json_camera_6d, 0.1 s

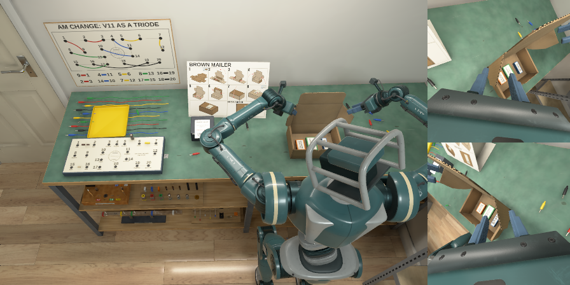R 638 -152 1460, -54 23 81, 68 -45 58, 44. L 349 -146 1462, 56 17 81, 71 40 -58, 44. Base. Camera 1360, -2 -57 -82
{"right": {"position": [0.638, -0.152, 1.460], "rotation": [-0.495, -0.865, -0.085, 0.682, -0.447, 0.578], "gripper": 0.044}, "left": {"position": [0.349, -0.146, 1.462], "rotation": [0.424, -0.900, -0.103, 0.711, 0.401, -0.577], "gripper": 0.044}, "base": [0.000, 0.000, 0.000]}

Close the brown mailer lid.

{"right": {"position": [0.645, -0.163, 1.468], "rotation": [-0.568, -0.773, -0.282, 0.484, -0.591, 0.646], "gripper": 0.044}, "left": {"position": [0.342, -0.157, 1.470], "rotation": [0.501, -0.812, -0.298, 0.525, 0.559, -0.642], "gripper": 0.044}, "base": [0.000, 0.000, 0.000]}
